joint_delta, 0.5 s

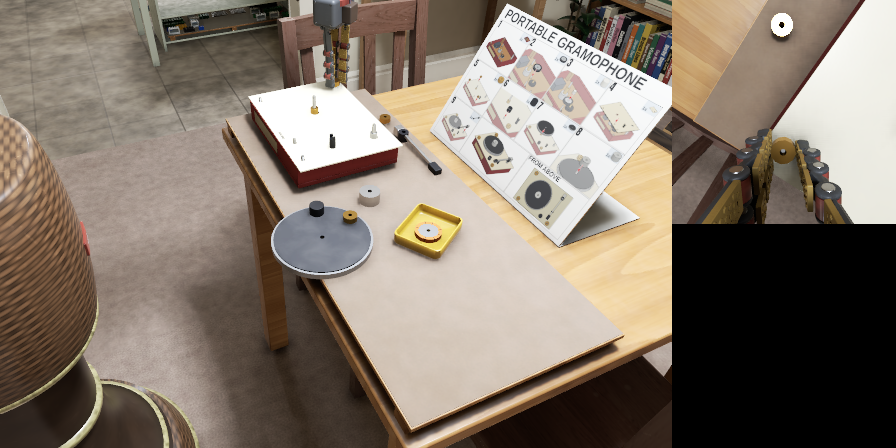R joints -20 55 18 50 0 56 73, 767 272 110, 0 0 -100, -80 -60 0, 23. Torso joints 254. Base. Camera 294 -765 658, 32 69 -65, 91 -42 0

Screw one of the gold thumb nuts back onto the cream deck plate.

R500501499499500502500514 B500500500
